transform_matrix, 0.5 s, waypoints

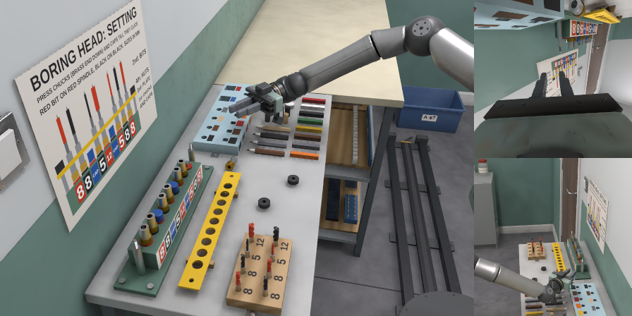R 758 -111 948, 64 76 -4, -76 64 0, 24. Base. Camera 527 861 1515, 19 -79 -59, -97 -22 -2
matrix: -0.024 -0.764 0.644 0.758 -0.032 0.645 0.764 -0.111 -0.999 -0.002 -0.040 0.948; gripper: 0.024
base: 0.000 0.000 0.000

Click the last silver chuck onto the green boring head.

matrix: -0.142 -0.849 0.508 0.754 -0.399 0.519 0.756 -0.090 -0.906 -0.096 -0.413 0.924
